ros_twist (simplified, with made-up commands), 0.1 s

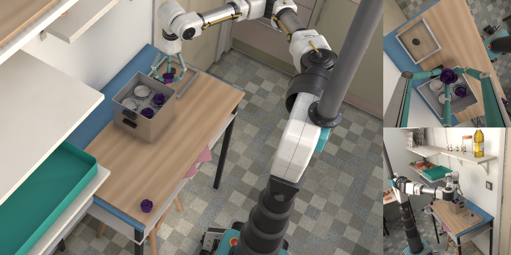R 523 -281 213, 0 0 -100, -36 93 0, 37, tips 0 -24 199, 22 13 199, -22 13 199. Base. Camera 53 949 1640, 17 -58 -79, -92 -38 8

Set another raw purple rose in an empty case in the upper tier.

twist: {linear: {x: 0.201, y: 0.083, z: -0.039}, angular: {x: -0.01, y: -0.01, z: 0.60}}
gripper: {position: 0.023}
thumb: {thumb_x: 0.000, thumb_y: 0.000, thumb_z: 0.000}
index: {index_x: 0.000, index_y: 0.000, index_z: 0.000}
middle: {middle_x: 0.000, middle_y: 0.000, middle_z: 0.000}
cmd_vel: {linear: {x: 0.000, y: 0.000}, angular: {z: 0.00}}
